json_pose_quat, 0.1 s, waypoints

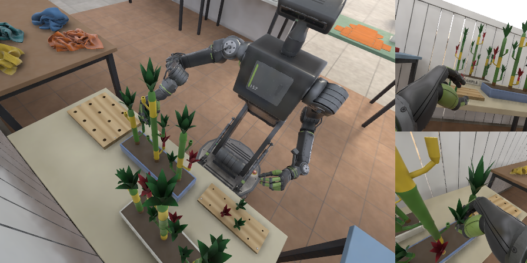R 493 -287 241, 42 34 -84, 65 -76 2, 5, tips 15 35 125, 24 54 125, 6 55 126, -10 42 56, -22 42 51. L 269 213 74, 57 -74 -35, -76 -32 -56, 28, tips 14 -25 125, 24 -68 125, 6 -69 125, -10 -41 66, -21 -40 59. Base. Camera 813 142 872, -53 -31 -79, -64 76 13
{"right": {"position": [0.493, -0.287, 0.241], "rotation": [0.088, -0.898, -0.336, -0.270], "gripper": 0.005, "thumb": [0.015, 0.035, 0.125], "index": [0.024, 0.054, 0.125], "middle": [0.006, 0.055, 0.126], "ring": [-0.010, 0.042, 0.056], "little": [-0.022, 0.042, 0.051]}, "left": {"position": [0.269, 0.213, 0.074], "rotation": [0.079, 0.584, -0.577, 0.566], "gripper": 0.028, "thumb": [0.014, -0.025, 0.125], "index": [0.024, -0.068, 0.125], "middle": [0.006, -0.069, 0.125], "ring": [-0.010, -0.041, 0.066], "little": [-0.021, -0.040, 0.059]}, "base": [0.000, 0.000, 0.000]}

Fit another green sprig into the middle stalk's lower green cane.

{"right": {"position": [0.501, -0.281, 0.239], "rotation": [0.090, -0.898, -0.337, -0.269], "gripper": 0.000, "thumb": [0.015, 0.044, 0.122], "index": [0.023, 0.051, 0.123], "middle": [0.006, 0.050, 0.123], "ring": [-0.010, 0.041, 0.057], "little": [-0.021, 0.041, 0.052]}, "left": {"rotation": [0.081, 0.585, -0.577, 0.564], "thumb": [0.015, -0.024, 0.124], "ring": [-0.010, -0.041, 0.065], "little": [-0.021, -0.039, 0.059]}, "base": [0.000, 0.001, 0.000]}
